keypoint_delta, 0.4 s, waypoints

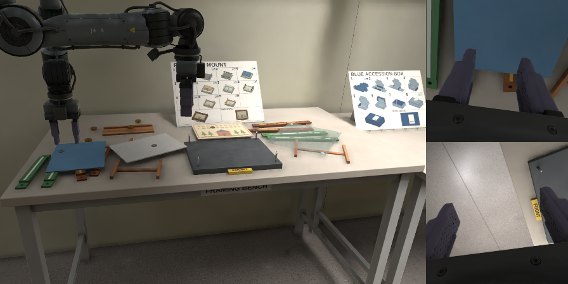R -63 237 855, 0 100 0, -3 0 100, 94. L -451 387 971, 0 100 0, 97 0 23, 48. Base. Camera 485, 1 37 93, 100 -3 0

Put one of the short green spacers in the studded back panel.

R500500500 L500500500 B418469465
